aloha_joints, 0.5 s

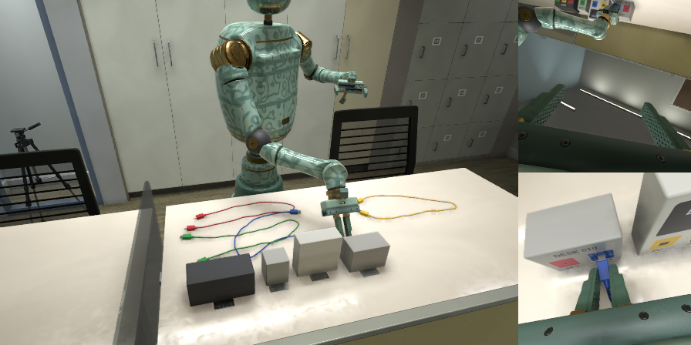R joints 30 7 -13 62 -1 -72 77, 591 -329 48, 49 -42 -77, -64 -77 2, 14. L joints -25 56 13 132 143 -43 116, 346 205 358, 44 -90 -7, 90 44 -4, 110. Torso joints 396. Base. Camera 822 -1080 685, -53 70 -48, 80 60 0
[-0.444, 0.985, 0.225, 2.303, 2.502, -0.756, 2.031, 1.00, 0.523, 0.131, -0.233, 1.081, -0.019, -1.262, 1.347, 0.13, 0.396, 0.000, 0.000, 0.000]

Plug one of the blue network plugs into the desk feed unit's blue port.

[-0.434, 0.989, 0.214, 2.300, 2.499, -0.751, 2.033, 1.00, 0.565, 0.141, -0.239, 1.013, -0.022, -1.216, 1.334, 0.00, 0.396, 0.000, 0.000, 0.000]
